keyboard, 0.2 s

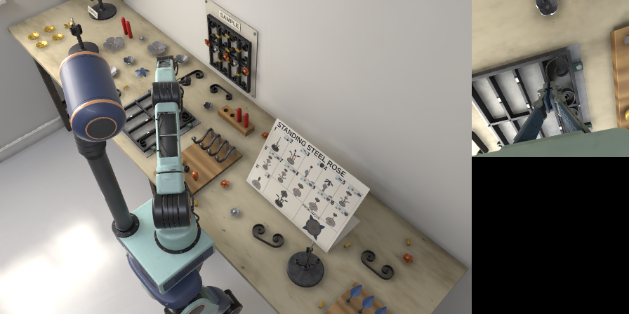R -277 1425 1315, 0 100 -1, 67 0 -75, 2. Base. Camera 1468, 0 80 60, 100 0 0

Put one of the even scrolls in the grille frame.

> x2
